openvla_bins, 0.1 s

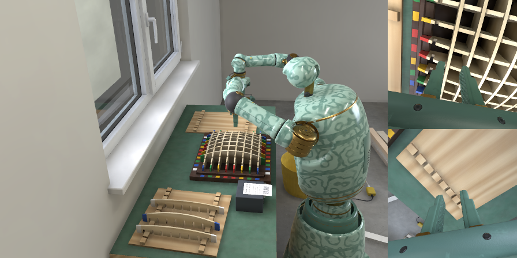R 266 -186 2147, 6 89 45, -80 -22 56, 25. L 219 -30 1936, 6 89 46, -20 46 -87, 25. Base. Camera 1001, -6 -89 -45

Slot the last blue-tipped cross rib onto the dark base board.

128 128 128 128 128 128 58 120 130 112 128 128 128 58 128 128 128
